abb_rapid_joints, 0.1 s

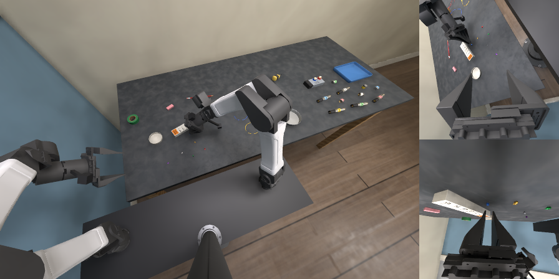R joints 22 25 117 5 54 -42, 428 -71 31, 19 71 -68, -97 26 0, 13. L joints -15 -11 126 64 46 47, 281 213 196, 20 -66 -72, -82 28 -49, 75. Camera 15 -22 688, 45 -16 -88, -34 -94 0
T_ROB_R: MoveAbsJ [21.8,25.5,116.6,5.3,54.1,-42.5], vmax, fine, tool0;
T_ROB_R: g_MoveTo 13.4;
T_ROB_L: MoveAbsJ [-15.0,-11.4,126.0,63.6,46.1,47.5], vmax, fine, tool0;
T_ROB_L: g_MoveTo 75.0;

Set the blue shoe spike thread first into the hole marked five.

T_ROB_R: MoveAbsJ [21.8,26.3,116.6,4.2,54.1,-41.8], vmax, fine, tool0;
T_ROB_R: g_MoveTo 13.7;
